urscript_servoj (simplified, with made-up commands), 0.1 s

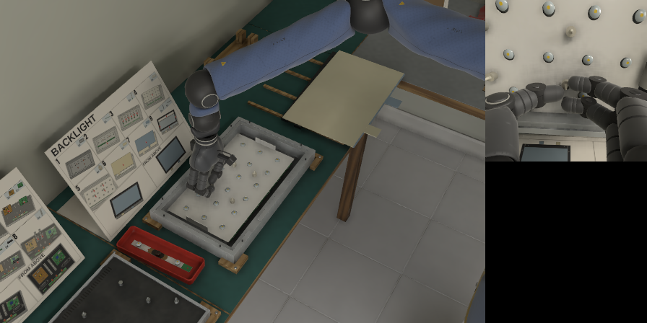R joints 88 16 -111 71 -69 5 55, 894 -64 39, 0 0 -100, -1 100 0, 0, tips 0 -14 160, 15 12 162, -15 4 157. Torso joints 762. Base. Camera 235 790 1304, 37 -57 -74, -84 -54 0
servoj([1.5335, 0.2793, -1.9422, 1.2319, -1.2017, 0.0860, 0.9635])
rq_move(255)
set_thumb([0.000, -0.014, 0.160])
set_index([0.015, 0.012, 0.162])
set_middle([-0.015, 0.004, 0.157])
set_torso([0.762])
set_base([0.000, 0.000, 0.0000])

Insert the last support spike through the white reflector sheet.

servoj([1.5314, 0.2776, -1.9423, 1.2299, -1.2005, 0.0849, 0.9636])
set_thumb([0.000, -0.008, 0.156])
set_index([0.015, 0.000, 0.155])
set_base([0.000, 0.000, 0.0003])
